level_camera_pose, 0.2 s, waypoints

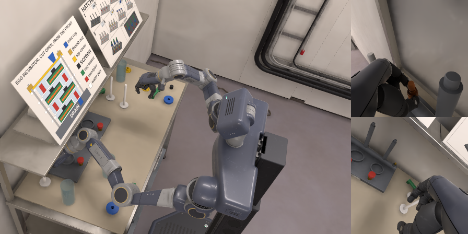R 63 1228 1196, -5 100 1, -94 -5 34, 25, tips 15 19 125, 15 75 125, 6 43 74, -10 40 66, -21 39 59. L -337 1401 899, -48 85 23, 62 14 77, 5, tips 18 -34 124, 16 -63 126, 7 -44 66, -10 -41 58, -20 -38 54. Base. Camera 2344, 13 75 65, 99 -17 0
R516807549495600501406495534025t500500500i500500500m500500500r500500500l500500500 L416850475452585523562514577005t500500500i500500500m500500500r500500500l500500500 B500500500

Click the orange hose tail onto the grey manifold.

R515807549495600501406495534025m500500499l500500499 L416850475453585523562514577000t500482493i503521492r500500499l501500500
